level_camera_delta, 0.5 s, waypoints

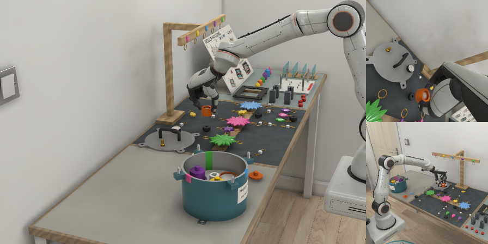R 74 675 1827, 19 93 32, -85 -1 52, 22, tips 21 35 176, 21 94 178, 9 63 89, -14 60 80, -31 60 72. Base. Camera 790, -1 37 93, 100 3 0

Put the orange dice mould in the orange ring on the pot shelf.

R512461303499525500484t501515497i502486497m500500501r500500500l501500500 B500500500
